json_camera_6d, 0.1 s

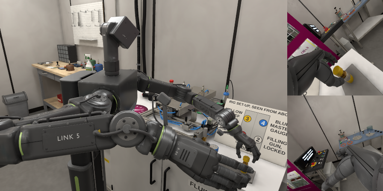R 163 125 392, 79 26 55, 48 29 -83, 81, tips 13 -10 103, 18 89 104, 3 90 105, -11 90 102, -24 88 86. L 465 282 881, 12 97 21, -71 -6 70, 47, tips 12 -10 104, 20 -69 105, 6 -69 105, -9 -33 56, -18 -32 50. Base. Camera 650, 0 -94 -33
{"right": {"position": [0.163, 0.125, 0.392], "rotation": [0.372, -0.922, -0.103, 0.483, 0.287, -0.827], "gripper": 0.081, "thumb": [0.013, -0.010, 0.103], "index": [0.018, 0.089, 0.104], "middle": [0.003, 0.090, 0.105], "ring": [-0.011, 0.090, 0.102], "little": [-0.024, 0.088, 0.086]}, "left": {"position": [0.465, 0.282, 0.881], "rotation": [-0.691, 0.237, -0.683, -0.713, -0.063, 0.698], "gripper": 0.047, "thumb": [0.012, -0.010, 0.104], "index": [0.020, -0.069, 0.105], "middle": [0.006, -0.069, 0.105], "ring": [-0.009, -0.033, 0.056], "little": [-0.018, -0.032, 0.050]}, "base": [0.000, 0.000, 0.000]}

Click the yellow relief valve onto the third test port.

{"right": {"position": [0.163, 0.124, 0.392], "rotation": [0.372, -0.923, -0.103, 0.483, 0.287, -0.827], "gripper": 0.081, "thumb": [0.013, -0.010, 0.103], "index": [0.018, 0.089, 0.104], "middle": [0.003, 0.090, 0.105], "ring": [-0.011, 0.090, 0.102], "little": [-0.024, 0.088, 0.086]}, "left": {"position": [0.465, 0.284, 0.882], "rotation": [-0.690, 0.238, -0.683, -0.713, -0.062, 0.698], "gripper": 0.047, "thumb": [0.013, -0.010, 0.105], "index": [0.020, -0.069, 0.105], "middle": [0.006, -0.069, 0.105], "ring": [-0.009, -0.033, 0.056], "little": [-0.017, -0.032, 0.050]}, "base": [0.000, 0.000, 0.000]}
